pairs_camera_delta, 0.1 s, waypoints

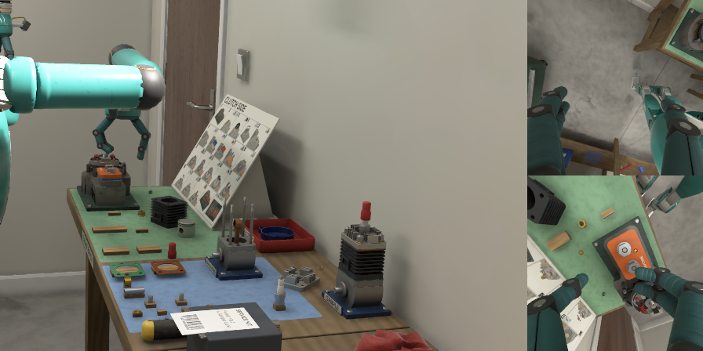R -354 -58 1982, -6 97 23, -99 -8 9, 63, tips 0 -47 145, 12 33 134, -12 33 134. L -714 -292 2152, -6 97 22, 63 21 -75, 126, tips 0 75 145, 12 -74 147, -12 -74 147. Base. Camera 544, 6 -97 -22

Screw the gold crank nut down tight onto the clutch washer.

R: position x=+19 y=+15 z=-17 rotation rx=+1.1 ry=-18.0 rz=-4.1 grip=-17 thumb thumb_x=+0 thumb_y=+9 thumb_z=-9 index index_x=+0 index_y=-10 index_z=-3 middle middle_x=+0 middle_y=-10 middle_z=-3 | L: position x=+0 y=+0 z=+0 | base forward=+0 left=+0 turn_left=+0.0
